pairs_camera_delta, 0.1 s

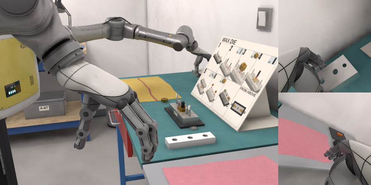R -41 86 474, 4 95 31, 96 5 -28, 104, tips 9 -10 133, 25 112 135, 7 113 135, -11 113 131. L 338 -97 1464, 5 95 30, -97 12 -22, 52, tips 13 -16 134, 25 -84 135, 7 -84 135, -11 -85 131. Base. Camera 1278, -4 -95 -31

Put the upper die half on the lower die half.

R: position x=+0 y=+0 z=+0 rotation rx=+0.1 ry=+0.0 rz=-0.1 | L: position x=-23 y=-39 z=-21 rotation rx=+0.1 ry=+0.0 rz=+0.1 grip=-15 thumb thumb_x=+3 thumb_y=-35 thumb_z=-9 index index_x=-2 index_y=+20 index_z=-4 middle middle_x=+0 middle_y=+12 middle_z=-3 ring ring_x=+0 ring_y=+5 ring_z=-1 | base forward=+0 left=+0 turn_left=+0.0
